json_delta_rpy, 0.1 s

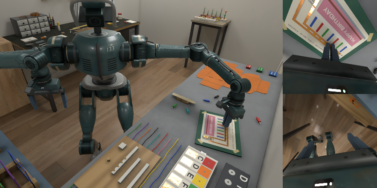R 363 -204 132, 0 0 -100, 0 -100 0, 110. L 454 588 28, 4 -2 -100, -100 -2 -4, 5. Base. Camera 1031 80 635, -81 13 -57, 14 99 3

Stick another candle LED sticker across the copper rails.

{"left": {"grip": 0.07}}
